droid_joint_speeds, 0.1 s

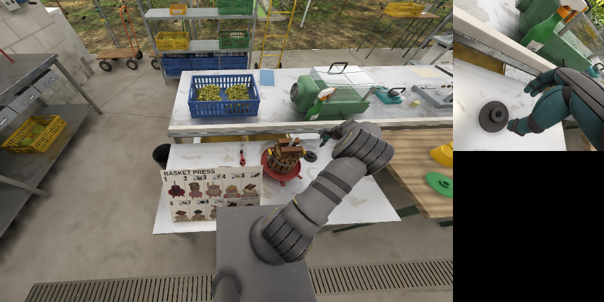R joints 51 47 8 78 16 24 -31, 501 -375 179, -2 6 -100, 88 -47 -4, 51, tips 13 8 105, 18 70 105, 4 74 105. Torso joints 586. Base. Camera 12 155 808, 58 -2 -82, -4 -100 0

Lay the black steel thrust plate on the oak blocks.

[0.39, 1.10, 0.67, -0.95, -0.18, 0.32, -1.35, 0.35, 0.000, 0.000, 0.000, 0.000, 0.000, 0.000, 0.000, 0.000, 0.000, 0.000, 0.000, 0.000, 0.00]
